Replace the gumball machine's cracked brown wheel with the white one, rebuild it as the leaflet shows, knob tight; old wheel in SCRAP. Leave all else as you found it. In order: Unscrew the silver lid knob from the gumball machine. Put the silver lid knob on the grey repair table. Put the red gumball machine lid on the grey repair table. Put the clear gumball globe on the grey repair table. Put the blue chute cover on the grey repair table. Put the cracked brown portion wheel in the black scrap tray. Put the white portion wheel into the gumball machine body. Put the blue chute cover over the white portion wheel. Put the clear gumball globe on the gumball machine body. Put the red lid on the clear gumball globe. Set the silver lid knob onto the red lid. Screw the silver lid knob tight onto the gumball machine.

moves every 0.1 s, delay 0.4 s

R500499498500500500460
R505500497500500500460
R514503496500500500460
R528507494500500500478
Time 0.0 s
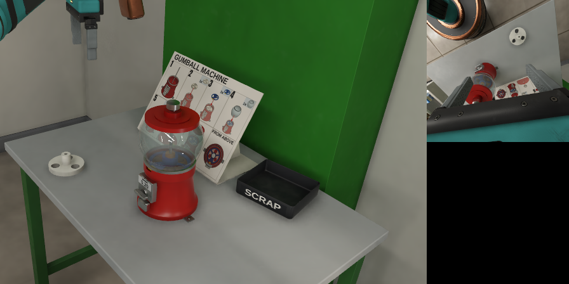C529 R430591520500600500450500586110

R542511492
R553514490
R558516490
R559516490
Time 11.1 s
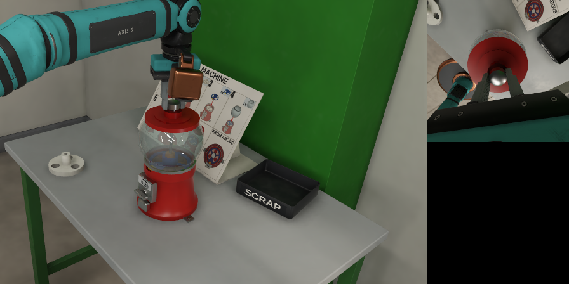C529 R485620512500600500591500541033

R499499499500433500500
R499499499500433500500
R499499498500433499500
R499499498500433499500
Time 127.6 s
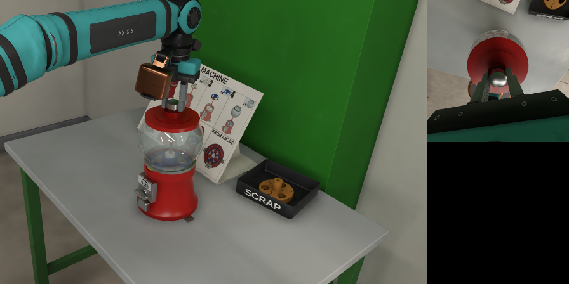C529 R485621513500600500595500470033

hold
R499500499500500500500
R499500499500497500500
R499499499500477500500
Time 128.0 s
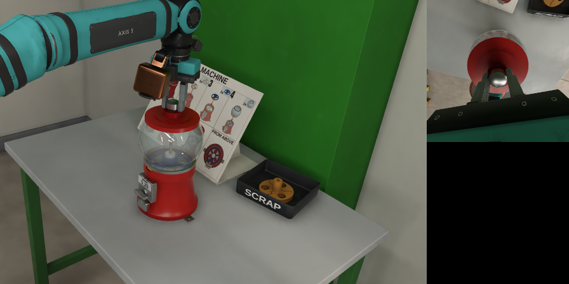C529 R485620513500600500595500468041

R500498499500455500500
R500499499500439500500
R499499499500434500500
R499499499500433500500
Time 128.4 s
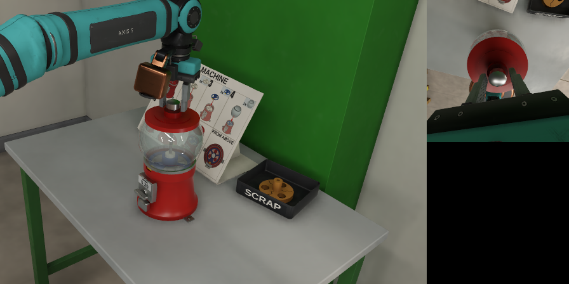C529 R485620512500600500595500470046

R499499499501433500500
R500499499501433500500
R499499498501433499500
R499498498501433499500
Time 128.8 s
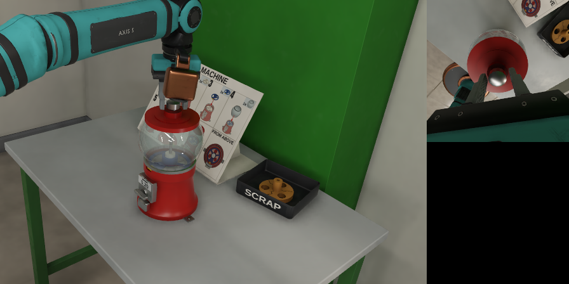C529 R486620512500600500595500531046

R499498498500433499500
R500499499500433500500
R500499499500433500500
R500499499501433500500
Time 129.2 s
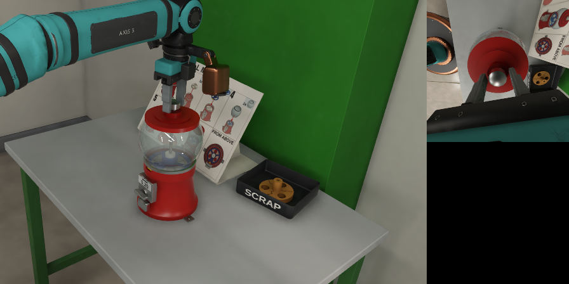C529 R486620512499600500541500591046

R499499499501433500500
R499499499501433500500
R499499499500434500500
R500498498500434500500
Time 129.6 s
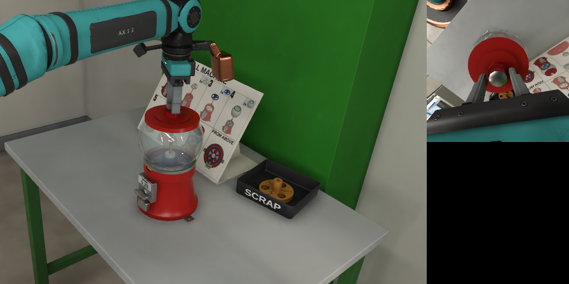C529 R486620512500600499461500592046

R500498498500433500500
R500499499501433500500
R499499499501433500500
R499499499500433500500
